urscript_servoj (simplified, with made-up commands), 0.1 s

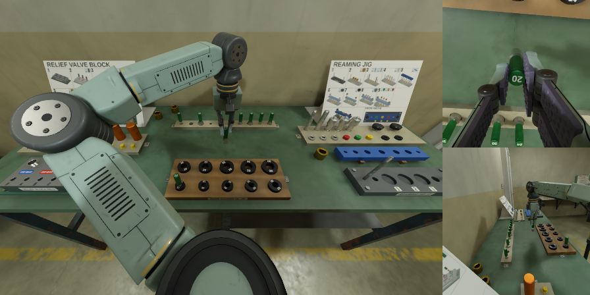R joints -57 113 74 107 64 98 121, 664 -17 133, 1 1 -100, -7 100 0, 15. Torso joints 585. Base. Head 0 46. Camera 236 0 475, 69 0 -72, 0 -100 0
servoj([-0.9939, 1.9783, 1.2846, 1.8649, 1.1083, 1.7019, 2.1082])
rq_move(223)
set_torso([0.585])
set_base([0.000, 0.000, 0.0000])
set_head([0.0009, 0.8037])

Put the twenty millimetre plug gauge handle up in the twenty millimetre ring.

servoj([-0.9609, 1.9763, 1.2204, 1.9822, 1.0633, 1.7059, 1.9590])
rq_move(239)
